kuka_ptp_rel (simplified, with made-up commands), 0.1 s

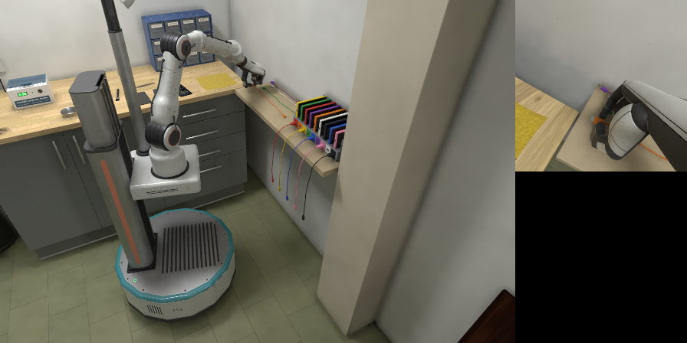R joints -51 20 94 -38 36 48, 528 528 917, -1 16 -99, 95 30 4, 1, tips 25 50 154, 26 82 157, 9 64 89, -14 60 80, -31 59 72. Torso joints 392. Base. Camera 241 -1273 1728, 13 78 -61, 98 -18 -1

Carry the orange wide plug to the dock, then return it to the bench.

PTP_REL {A1 -0.03, A2 0.24, A3 0.34, A4 -0.36, A5 -0.57, A6 0.76}
GRIP(0.0)
